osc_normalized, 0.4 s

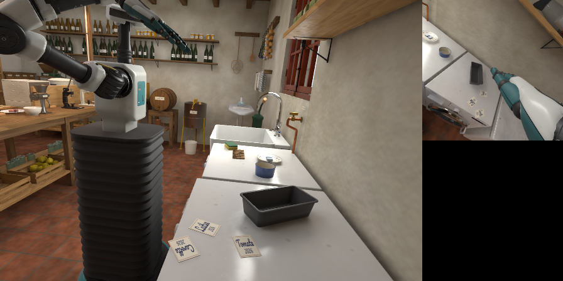R 255 -360 504, 0 0 -100, 100 0 0, 29, tips 59 102 75, 27 141 100, 5 153 103, -17 144 99, -39 121 88. Camera 500 -1044 452, -8 96 -26, 99 10 7

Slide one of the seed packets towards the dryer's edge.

[0.089, -0.063, -0.394, -0.100, 0.331, 0.079, 0.40, -0.010, 0.002, 0.009, 0.000, 0.000, 0.000, 0.000, 0.000, 0.000, 0.000, 0.000, 0.000, 0.000, 0.000, 0.000]
